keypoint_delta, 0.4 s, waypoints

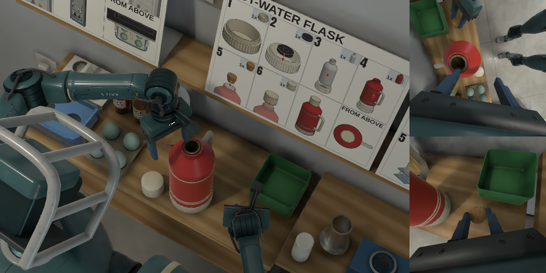R 148 1597 753, 6 80 60, 100 -2 -8, 35. L -44 1384 815, 7 99 -11, -82 0 -57, 78. Base. Camera 1665, 2 85 52, 100 -3 0

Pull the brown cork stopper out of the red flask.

R500500500510499499491500501 L563496503469503554495503499
